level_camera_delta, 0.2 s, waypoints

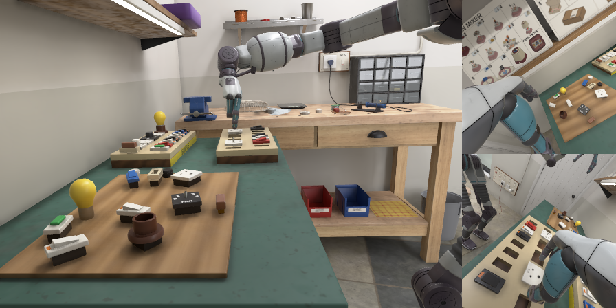R 7 178 1186, 0 100 0, -3 0 -100, 45, tips 22 13 153, 22 101 155, 9 55 84. L 4 -151 419, 0 100 0, 100 0 -7, 119, tips 22 14 152, 30 -130 154, 6 -130 154. Base. Camera 261, -1 24 97, 100 4 0

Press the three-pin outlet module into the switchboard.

R500492518507500500503t500499500i500503500m500500507 L500500500 B500500500
